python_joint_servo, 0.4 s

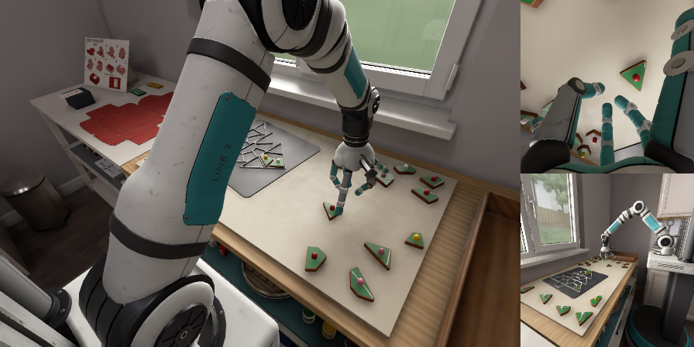R joints 0 34 99 -7 48 -78, 612 -19 83, -1 -9 -100, 13 99 -9, 25, tips 0 -20 146, 113 -36 129, 12 17 147, -12 17 147, -113 -37 129. Torso joints 624. Base. Camera 44 -211 613, 56 53 -63, 64 -76 -7
arm.servo_j([-0.003, 0.597, 1.721, -0.114, 0.840, -1.355])
arm.gripper.move(0.025)
arm.move_thumb(0.000, -0.020, 0.146)
arm.move_index(0.113, -0.036, 0.129)
arm.move_middle(0.012, 0.017, 0.147)
arm.move_ring(-0.012, 0.017, 0.147)
arm.move_little(-0.113, -0.037, 0.129)
torso.move(0.624)
base.move(0.000, 0.000, 0.000)

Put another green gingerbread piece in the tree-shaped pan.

arm.servo_j([0.205, 0.601, 1.715, -0.110, 0.831, -1.501])
arm.move_ring(-0.013, 0.017, 0.147)
arm.move_little(-0.112, -0.037, 0.130)
